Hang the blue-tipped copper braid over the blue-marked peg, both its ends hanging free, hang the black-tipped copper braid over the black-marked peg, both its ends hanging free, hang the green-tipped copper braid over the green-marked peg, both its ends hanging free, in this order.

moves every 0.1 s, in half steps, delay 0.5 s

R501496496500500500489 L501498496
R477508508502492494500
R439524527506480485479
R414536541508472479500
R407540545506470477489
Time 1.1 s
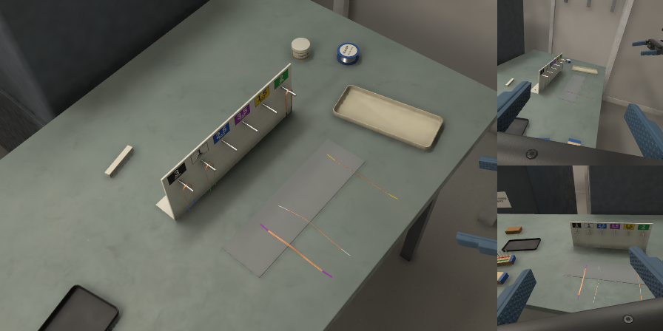C554 R561668350414528543541487590110e674744270 L419656258550514586586505449110e426734126

R407538543507470475500
R410536540509470475489
R410536542509468475500
R412538542508468477490e473400613 L501496496
R412538542508470477500
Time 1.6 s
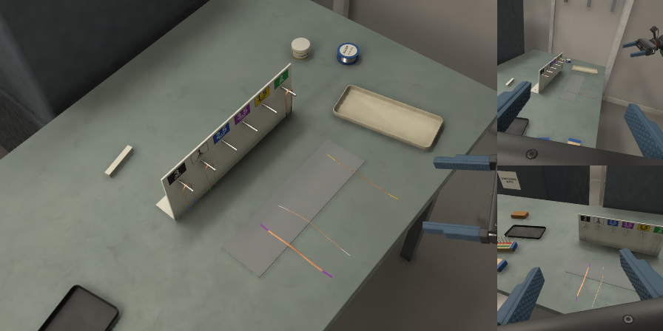C554 R544676359412538529522479595078e673734287 L419657259550514586586505449110e426734126

R410538542508470477489 L501496496
R419532540508472479500
R437524533505478483500
R448520525504482486500
R455518521506484487489e458406561
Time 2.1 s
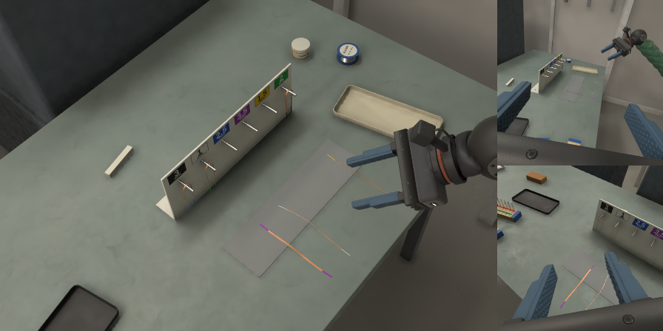C554 R523686369416554509492471596057e670716310 L419656259550514586586505449110e426734125

R464514519505486489500e458430549
R472510519505488491500e448488531
R473510515504490493500e433542519
R469510514504490493500e422566514
R467512514502488492490e414570512
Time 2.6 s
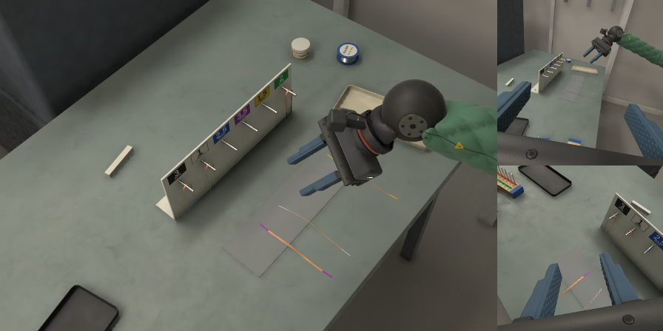C554 R503695379426567495467471590037e659689334 L419656258550514586586505449110e426734125

R460516518503486488500e395578511
R449520526506482485500e369584510
R440524529506480485489e351582507 L501498496
R435528532507478483500e343562505
R428532534508474479496e344528511
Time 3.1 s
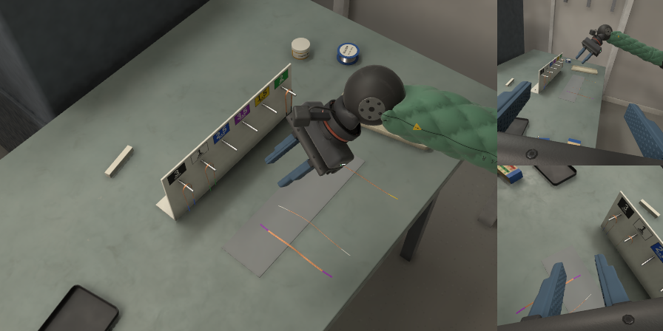C554 R495699385433573489455471584026e647686341 L420656258550514586586505449110e426734125

R428534534507478481500e363500515
R436540530506484487500
R444548524504490493500
R454552516
R471540509
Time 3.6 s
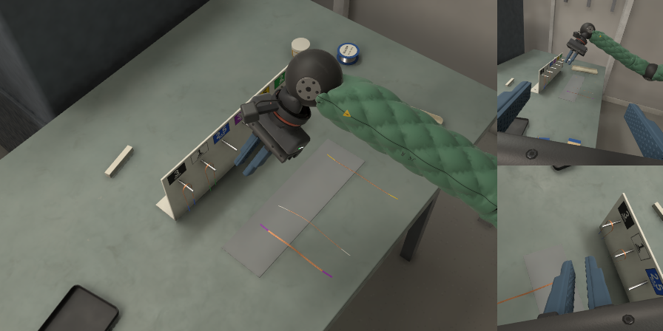C554 R479707393447582481436475573010e615704343 L419656259550514586586505449110e426734125

R489518501
hold
hold
R501496498
hold
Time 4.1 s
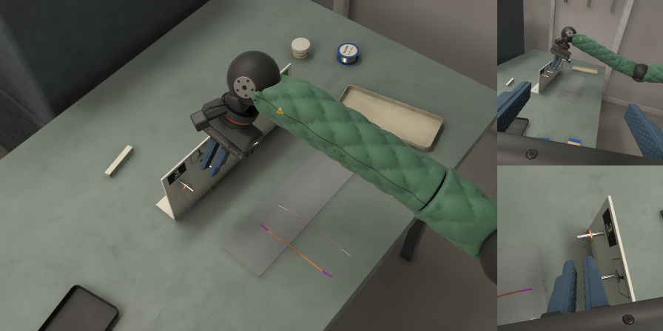C554 R463719400456587478426479564010e591704345 L419656258550514586586505449110e426734125

hold
R503494497
hold
L501496496
hold
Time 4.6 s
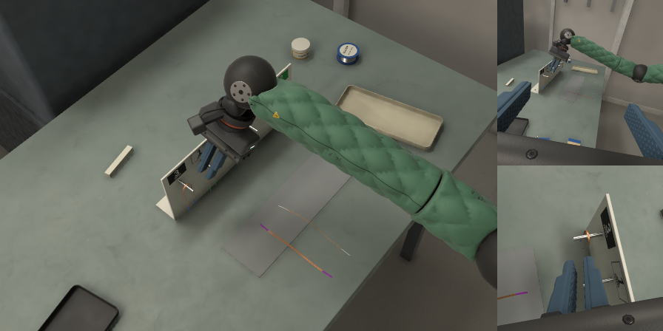C554 R463721401456587478426479564010e589705345 L420656258550514586586505449110e426734125

hold
R489508501
R480518505
R476526506
R478524506
R481520495
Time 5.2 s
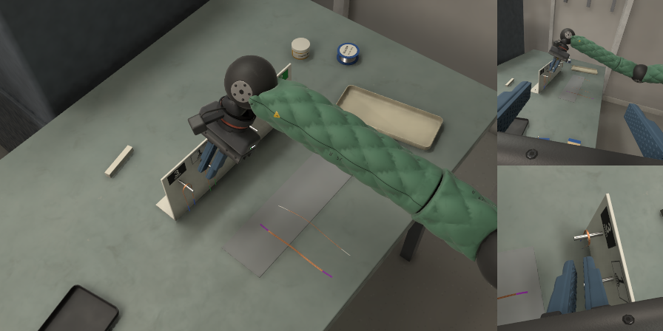C554 R463720401456587478426479564010e589705345 L420656258550514586586505449110e426734125

R484514483
R487510480
R488506482e472512490
R494502490
R497500495
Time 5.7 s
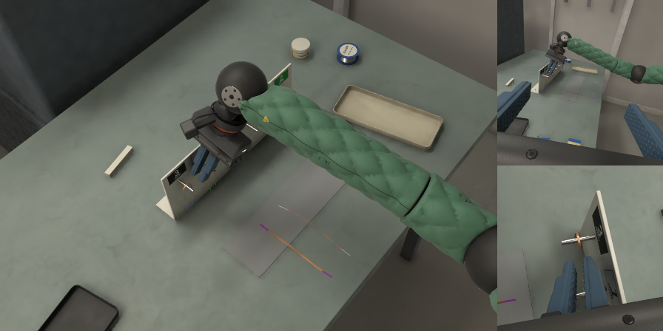C554 R458726402456587478426479564010e584706344 L419656258550514586586505449110e426734125

hold
R501496496500500500490
hold
hold
hold
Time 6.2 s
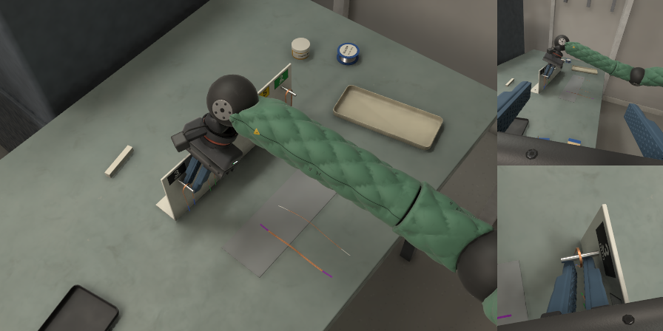C554 R454730399456587478426479564010e582709342 L419656258550514586586505449110e426734125

hold
hold
hold
hold
R501494496
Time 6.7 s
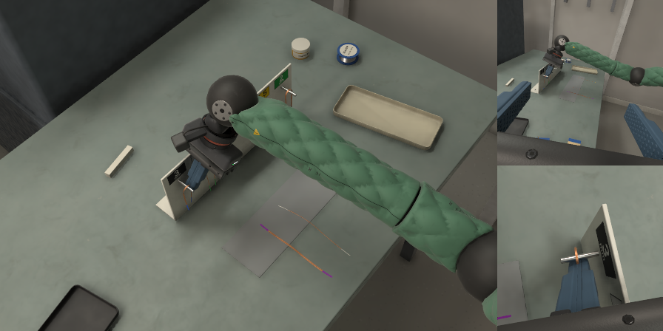C554 R454730399456587478426479564000e582709342 L419656258550514586586505449110e426734125

hold
hold
hold
R504490499
R508484500
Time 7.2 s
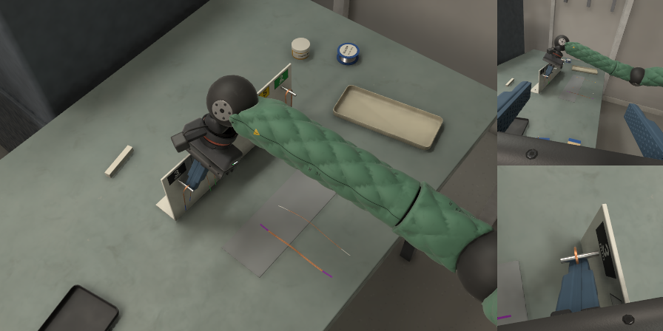C554 R454730399456587478426479564000e582709342 L419656258550514586586505449110e426734125

R511478497
R515476492
R525478478
R538482467
R551488479
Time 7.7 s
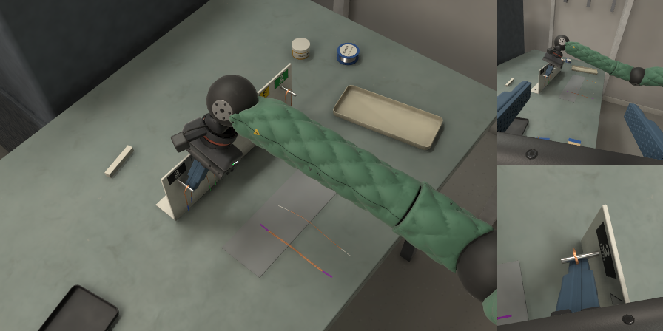C554 R455729399456587478426479564000e583708343 L419656258550514586586505449110e426734125

R559492504498500499500
R563496534495500495500e514492504 L501498498
R561498556492500492500e491484510
R558496568491500489500e480474513
R556496569492500490500e475470514
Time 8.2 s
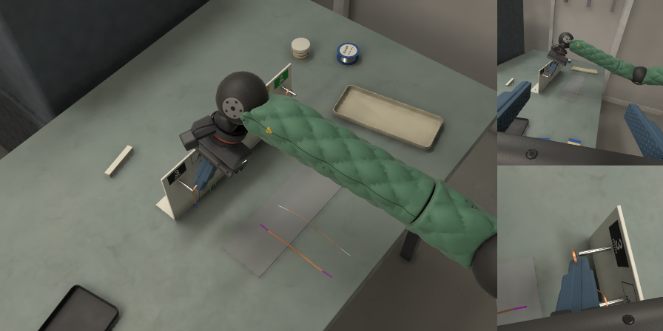C554 R460725395456587479426479564000e590708343 L419656258550514586586505449110e426734125

R541494557495500495500e470476512 L502496494
R525496544
R510494525
hold
R501496496
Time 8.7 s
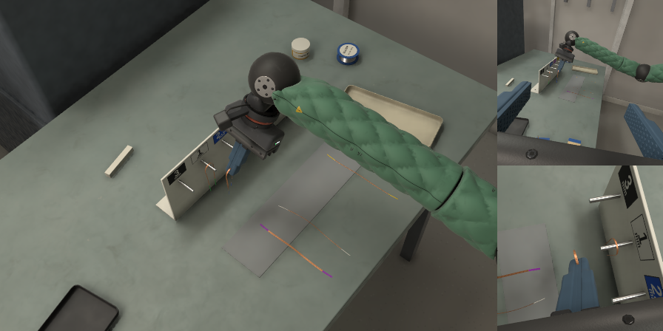C554 R476725406461588474426486565000e596704345 L419657258550514586586505449110e426734125

hold
hold
R501496498
R496496501
R484496512 L501498498
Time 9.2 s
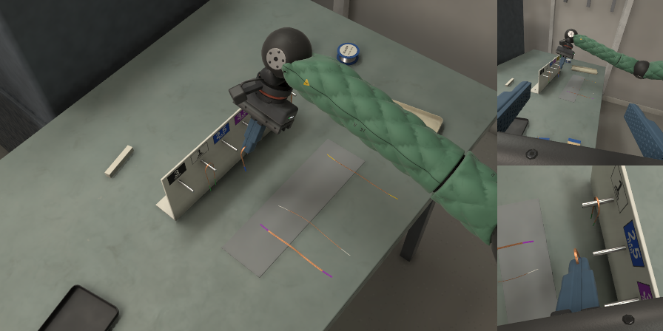C554 R482724416463589472425490566000e594700347 L420656258550514586586505449110e426734125

R475496522
R475498524
R482502520 L501496496
R491510510
R495516503
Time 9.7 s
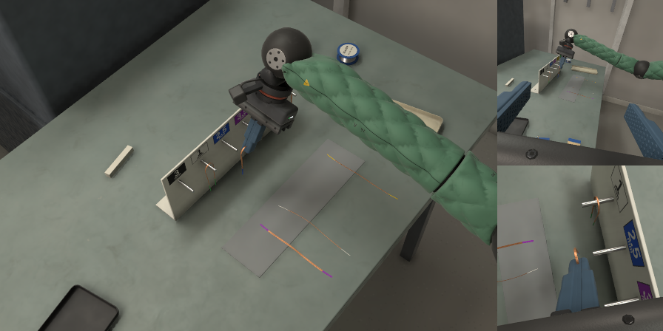C554 R482724416463589472425489566000e594700347 L420656258550514586586505449110e426734125

R497516497
R496512493502500501510
R498504493
hold
hold
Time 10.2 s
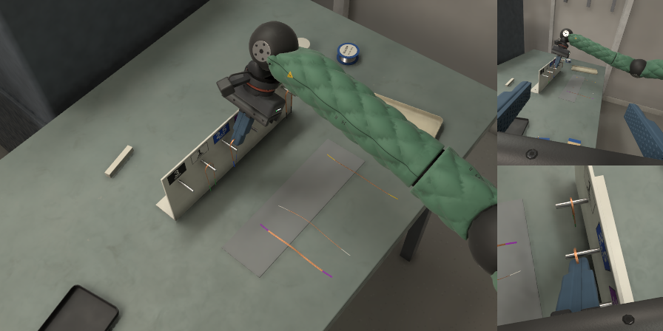C554 R476727422463589472425490566000e585698348 L419656258550514586586505449110e426734125

hold
hold
hold
R506492502
R512488508
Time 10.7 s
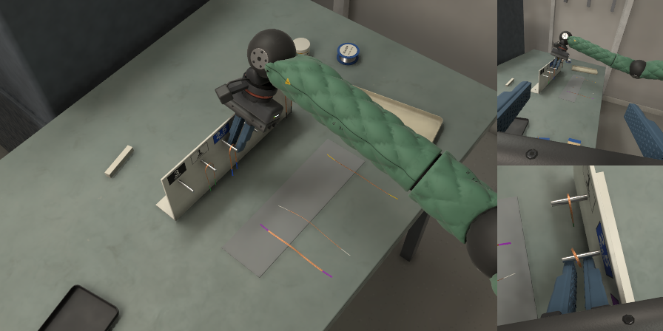C554 R475729422463589473425489566010e585699348 L419656258550514586586505449110e426734125

R518478511
R524470513
R533456517506500508500
R541450526513500514500e529496502
R552462543511500511500e515490504
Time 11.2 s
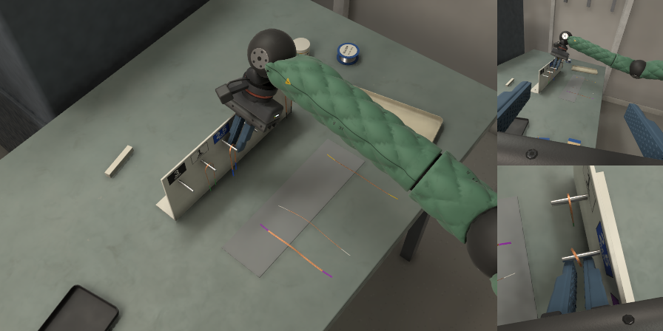C554 R476729422463589473425489566010e585698348 L419656258550514586586505449110e426734125

R560482560e492478506
R563492571502500501500
R565496574502500499500
R567496572
R569496573502502499500
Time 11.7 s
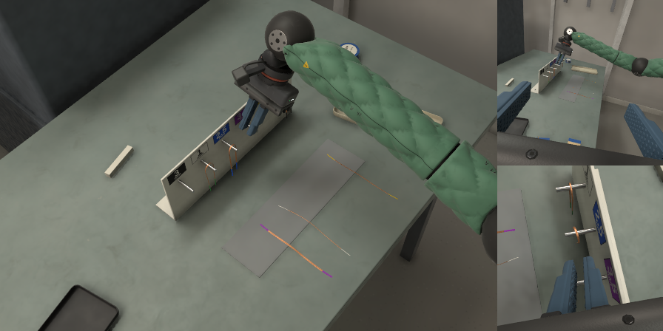C554 R483721428458588477426482565010e592696349 L420656258550514586586505449110e426734125

R565498567502502499500
R558502561
R534514542502500499500
R511522520
R501516502
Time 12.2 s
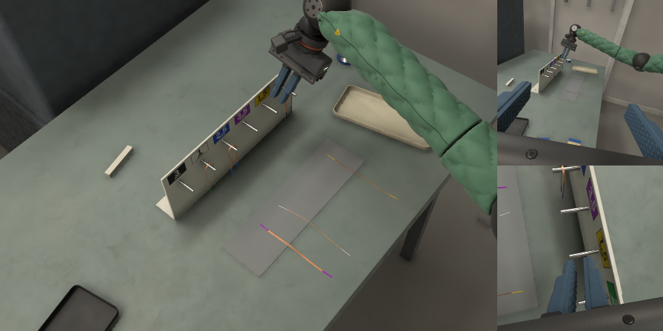C554 R500719447457588479426479564010e592688352 L419656258550514586586505449110e426734125

R501504496
hold
hold
hold
hold
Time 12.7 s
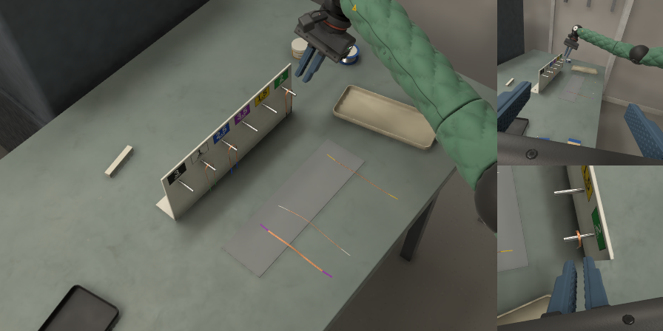C554 R511723461457588479426479564010e583678355 L419656258550514586586505449110e426734125

hold
R498496491
hold
hold
hold
R494506492
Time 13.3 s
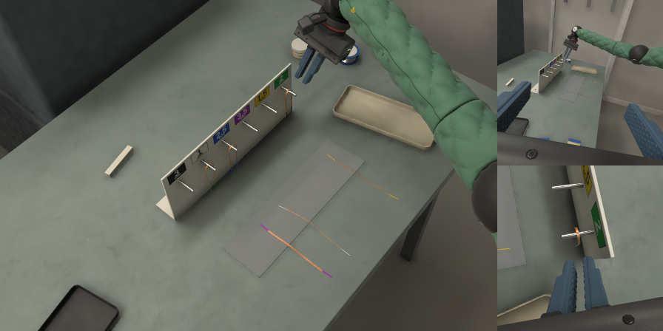C554 R511724462458588480426479564010e583678355 L420656258550514586586505449110e426734125

R486516490
R482518483
R485514477
R490510476
R491506481
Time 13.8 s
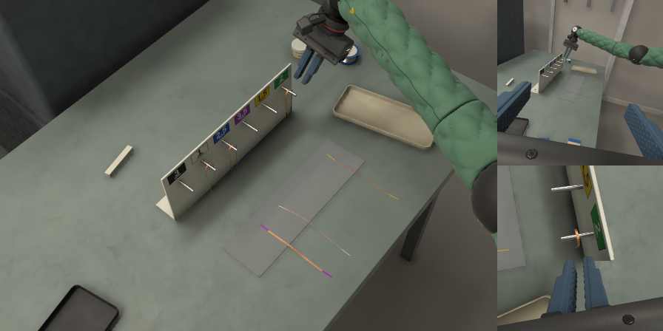C554 R511724461458588480426479564010e583678354 L420656258550514586586505449110e426734125

R494502486
hold
hold
R502496494500500500490
hold
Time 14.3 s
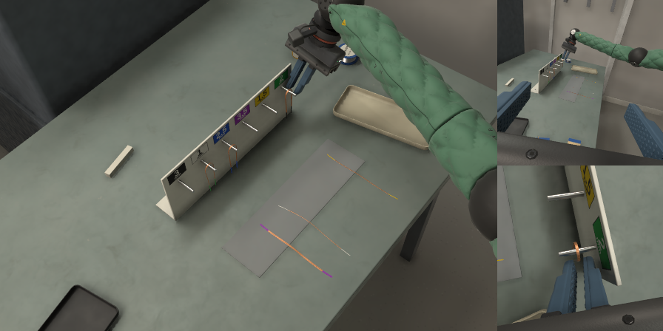C554 R506729458458588480426479564010e583682353 L419656258550514586586505449110e426734125

hold
hold
hold
hold
hold
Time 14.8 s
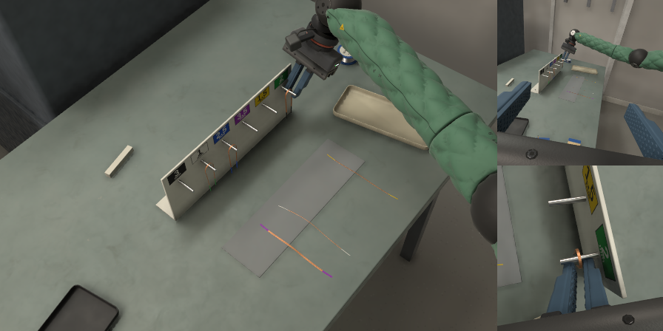C554 R505730457458588480426479564000e584683353 L419656258550514586586505449110e426734125

hold
R505494495
hold
hold
hold
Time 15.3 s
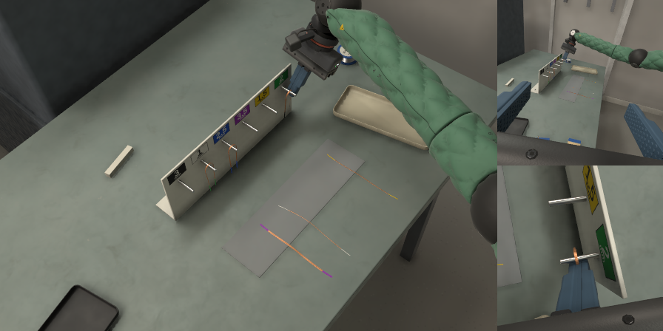C554 R505730457458588480426479564000e584683353 L420656258550514586586505449110e426734125

R503490497
R507484498
R512478495
R515476490e488500497
R527478476
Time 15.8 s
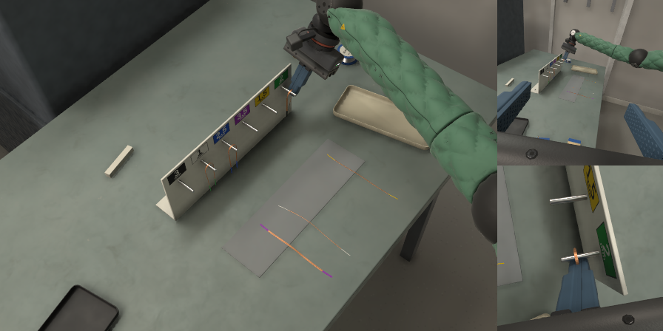C554 R506730457458588480426479564000e584683353 L420656258550514586586505449110e426734125

R536484460
R527488447
R503492435
R469496425498500499500
R444496423497500497500
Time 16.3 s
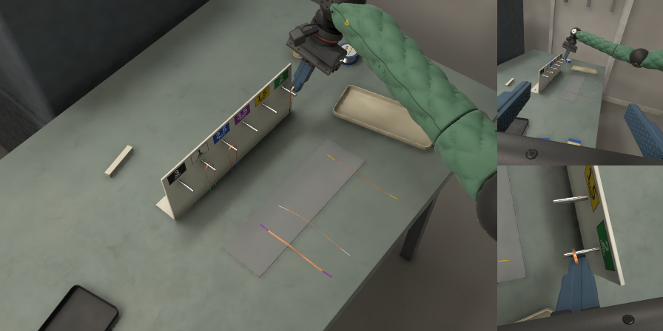C554 R508726457458588480426479564000e589685353 L420656258550514586586505449110e426734125

R431498417497500497500e478530490
R431496419497500497500e472530490 L499498498
R434496422497500497500e467526491
R435494420496500499500e462524494 L503496497
R433494419496500499500e458524493
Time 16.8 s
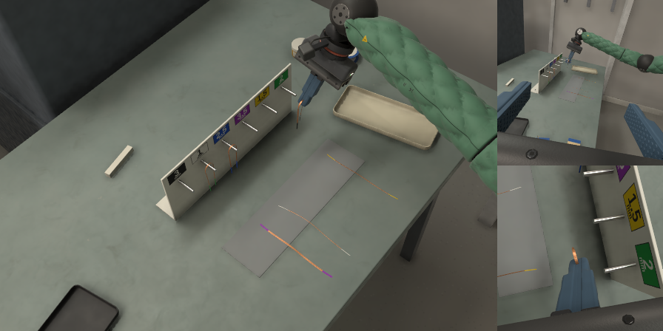C554 R509724443458589480426480564000e604691350 L420656258550514586586505449110e426734125

R435496420497500497500e455524492
R434496422495500496500
R433496419495500496500
R433496419497500497500
R436496424499500498500
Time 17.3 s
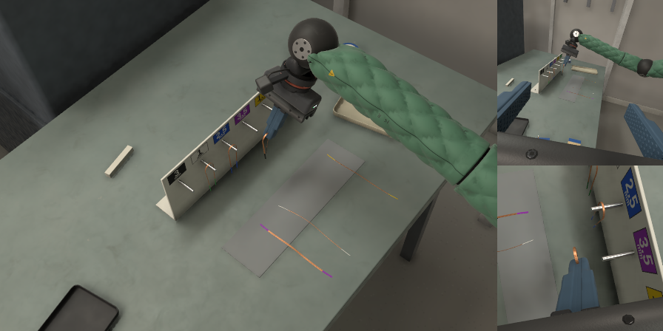C554 R491724423461589478426484565000e602698348 L419656258550514586586505449110e426734125

R439494442e441518490
R448496461e441516490
R472496480
R492496492
hold
